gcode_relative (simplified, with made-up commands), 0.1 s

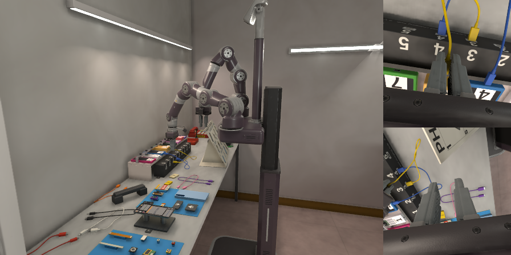R 280 -90 1099, 0 0 -100, -99 14 0, 24. L 493 -74 929, 0 0 -100, -1 100 0, 10. Base. Camera -116 1457 1408, 29 -94 -20, -96 -29 -1

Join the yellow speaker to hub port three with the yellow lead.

T2 G91 G1 X0.0 Y0.0 Z0.0 A0.0 B0.0 C0.0 S0.4
